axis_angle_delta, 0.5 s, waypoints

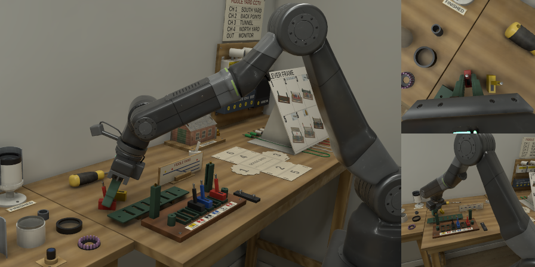R 655 240 25, 31 14 -94, 41 -91 0, 15. Base. Camera 104 1080 486, 36 -89 -28, -92 -39 8

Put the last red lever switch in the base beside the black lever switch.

position: -0.4 -0.2 3.9; rotation: 0.24 -0.30 -0.92 0.5; gripper: 0.0
base: 0.0 0.1 0.0
